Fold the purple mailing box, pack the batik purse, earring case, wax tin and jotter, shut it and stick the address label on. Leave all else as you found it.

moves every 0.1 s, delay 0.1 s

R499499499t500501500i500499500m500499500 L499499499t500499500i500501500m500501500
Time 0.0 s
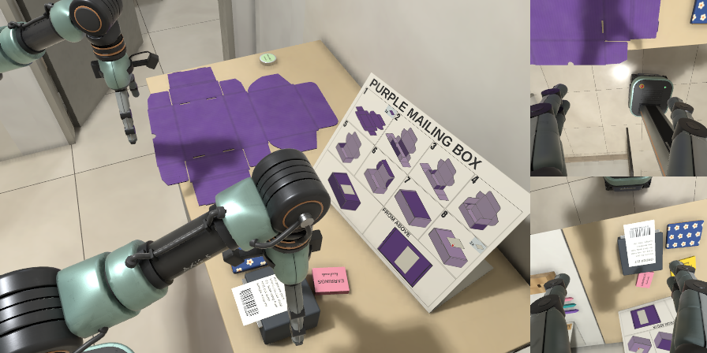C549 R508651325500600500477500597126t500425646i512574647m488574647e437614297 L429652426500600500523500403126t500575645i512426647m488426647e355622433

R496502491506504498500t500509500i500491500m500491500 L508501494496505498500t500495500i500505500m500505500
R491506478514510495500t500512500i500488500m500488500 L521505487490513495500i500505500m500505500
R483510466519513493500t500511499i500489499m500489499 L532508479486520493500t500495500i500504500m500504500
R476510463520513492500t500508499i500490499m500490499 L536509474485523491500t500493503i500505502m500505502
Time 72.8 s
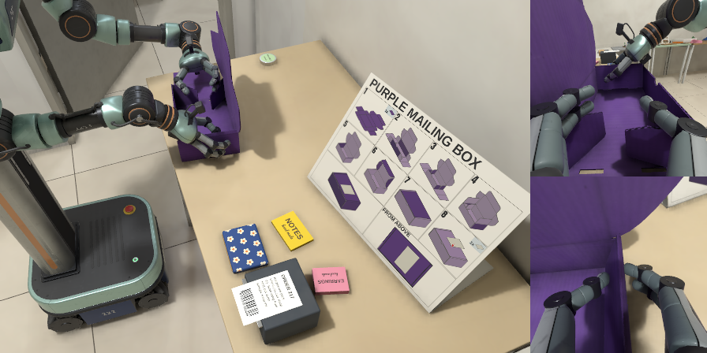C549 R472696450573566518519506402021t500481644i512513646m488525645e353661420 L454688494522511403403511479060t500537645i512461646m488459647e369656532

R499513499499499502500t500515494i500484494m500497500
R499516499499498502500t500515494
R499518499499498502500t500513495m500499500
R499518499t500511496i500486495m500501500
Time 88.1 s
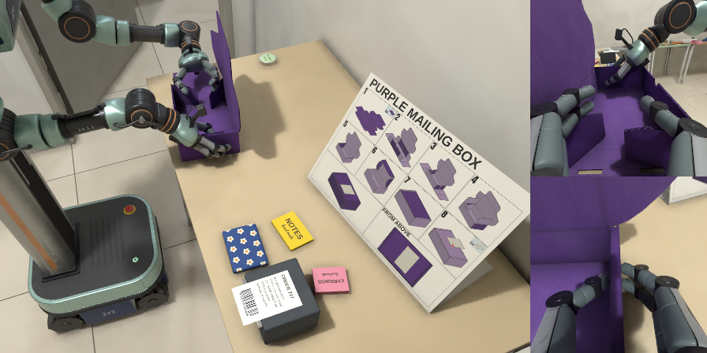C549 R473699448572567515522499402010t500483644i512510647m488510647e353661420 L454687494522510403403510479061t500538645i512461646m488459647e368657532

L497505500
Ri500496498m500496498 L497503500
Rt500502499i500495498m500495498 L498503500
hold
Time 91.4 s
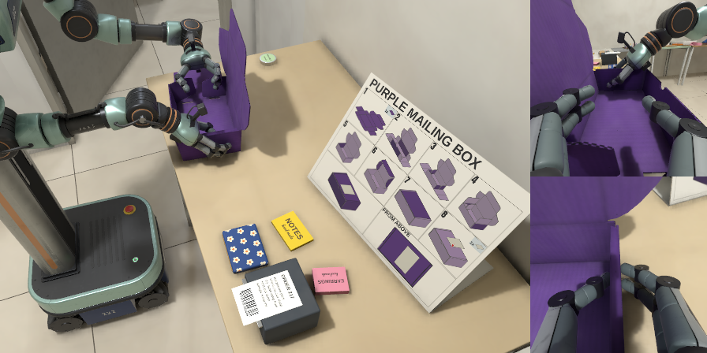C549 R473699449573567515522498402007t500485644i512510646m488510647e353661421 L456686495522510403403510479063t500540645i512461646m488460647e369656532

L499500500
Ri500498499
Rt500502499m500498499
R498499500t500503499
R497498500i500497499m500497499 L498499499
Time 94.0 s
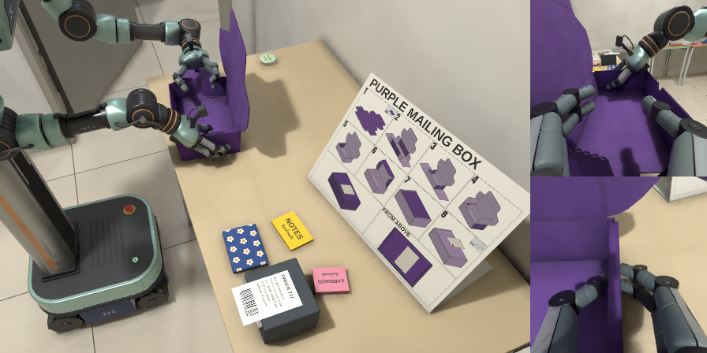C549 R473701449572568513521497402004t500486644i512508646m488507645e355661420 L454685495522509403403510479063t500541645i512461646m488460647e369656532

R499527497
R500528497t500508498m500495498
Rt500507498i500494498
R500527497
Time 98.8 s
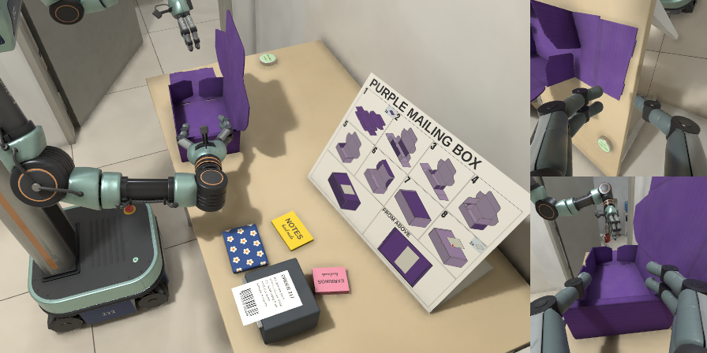C549 R462684450481510598598492520072t500455646i512544647m488544647e398654386 L442691554529585457473551582040t500529646i512472647m488472647e349656557

R501515509500498498500 L499500502
R506509515499497500500 L499500499500500500500
R509508521499497500500
R511508524499496500500
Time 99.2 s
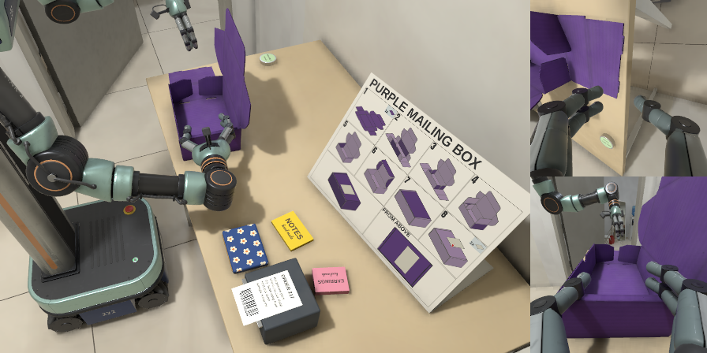C549 R464685455477509597596490524073t500454645i512544647m488544647e404654393 L441691554530585458475550583040t500529646i512472647m488472647e349656557

R511508524499496500500 L502500501
R511508522499497500500m500501500
R507508515
R502508508
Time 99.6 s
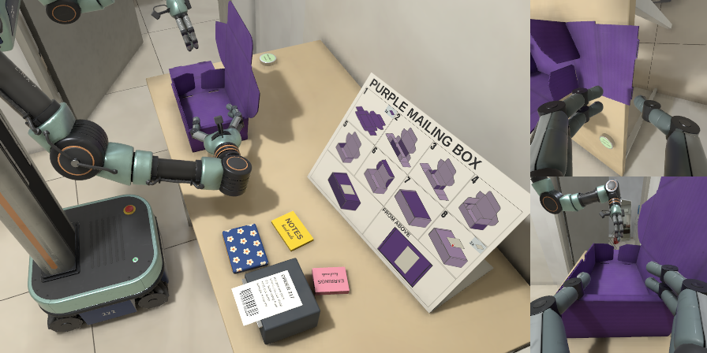C549 R469685463472510596595490529073t500454645i512544647m488544647e411652401 L441691554530585457474550583040t500529646i512472647m488472647e349656557

R499508502500500500500t500502500
hold
hold
Rm500502500
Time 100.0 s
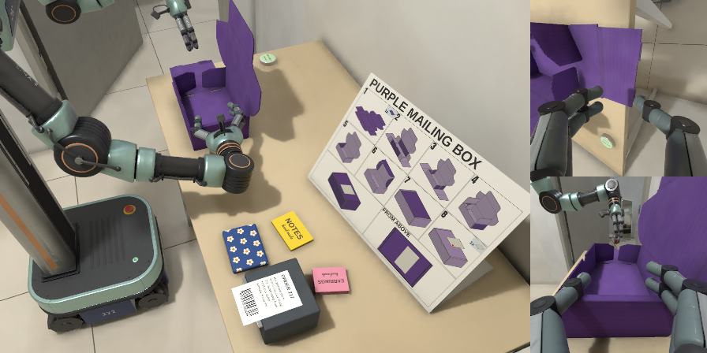C549 R468685463472510595595490529073t500454646i512544647m488544646e411652401 L441691554530585457474550583040t500529646i512472647m488472647e349656557

Rt500502501
hold
L502501501
hold
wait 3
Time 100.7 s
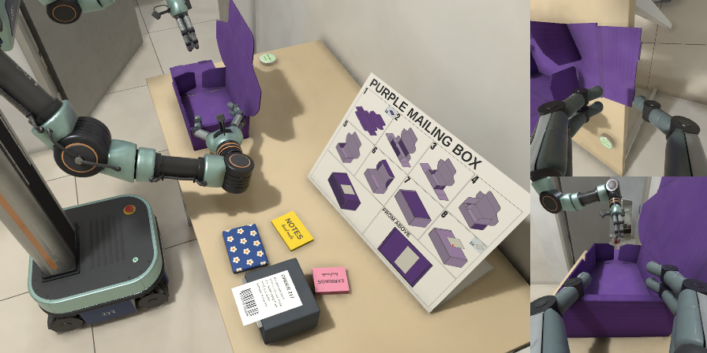C549 R468685463472510595595490529073t500454646i512544647m488544646e411652401 L442691554530585457474550583040t500529646i512472647m488472647e350656557

hold
R499508503 L500500502 B500499500
R498508504 L500500503 B500497500
R498508505 L499500504 B501496501
R497508506m500501501 L499500504 B501495501
R497508508t500502500 L498500506 B501493501
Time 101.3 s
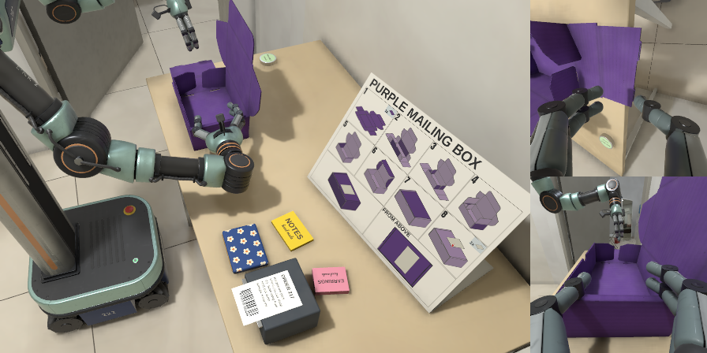C549 R468686463471510595595489530073t500455646i512544647m488545646e411652401 L442691555530585458474550583040t500529646i512472647m488472647e350656557

R496508508 L498500507 B501492501
R495508509 L497500507 B501491501
R495508508 L497500508 B501490501
R494508509m500499500 L496500510 B502488501
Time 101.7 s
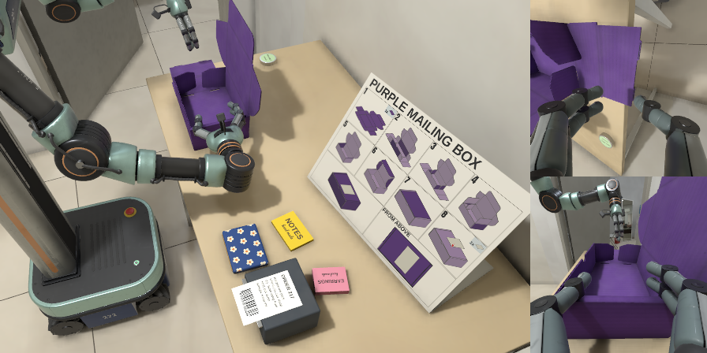C549 R469686464471510595595490530073t500455646i512544647m488546647e411653399 L442691555530585458474550582040t500529646i512472647m488472647e350655557

R493508510 L496500510500501500500 B502487501
R493508511500501501500t500501500 L496500510 B502487501
R493508511m500499499 L496500511 B502486502
R492508512500502500500 L494500512 B502485502
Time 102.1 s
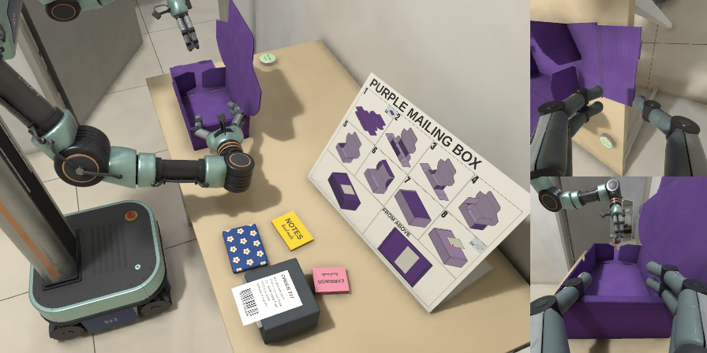C549 R469686464471510595595490530072t500455646i512544647m488545647e411655396 L442691555530585457475550583040t500529646i512472647m488472647e350653556

R492508512 L495500513 B502484502
R492507513m500499500 L495500513 B502484501
R492508513 L495500514 B502483502
R492508513 L494500514500501500500 B502483502
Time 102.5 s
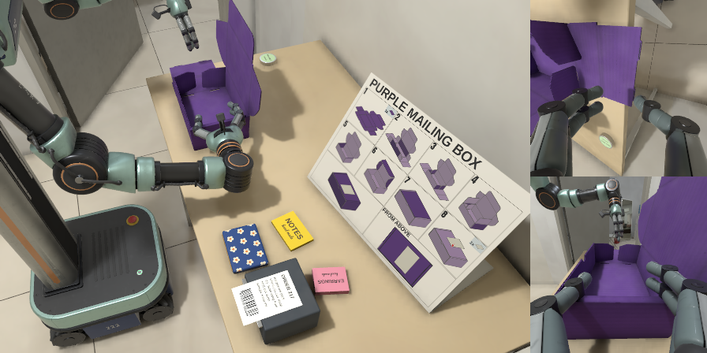C549 R469686464472511595595490529072t500455645i512544647m488545646e411657393 L442691555530585457474550583040t500529646i512472647m488472647e350651554

R491508513 L493500514 B502482502
R492508513 L494499514 B502483502
R491508514t500500499 L494500515 B503482502
R491508513500502500500 L494499515 B503482502
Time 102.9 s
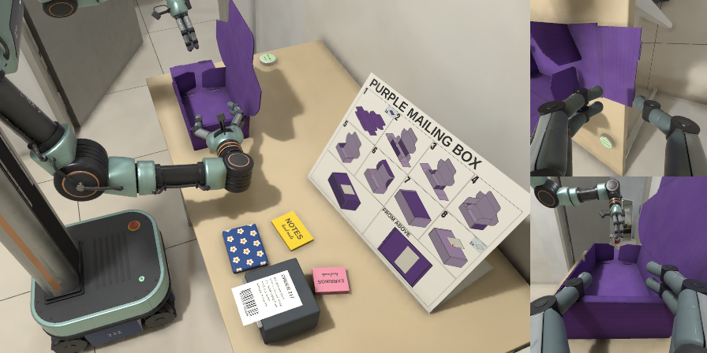C549 R469686464471510595595490530072t500455645i512544647m488544646e412658390 L442691555530585457474550583040t500529646i512472647m488472647e350648552

R492508513 L495500514 B502482502
R492508513t500499501 L495500513500501500500 B502483502
R491508512 L494500513 B502483502
R492508512 L495499513 B503484502
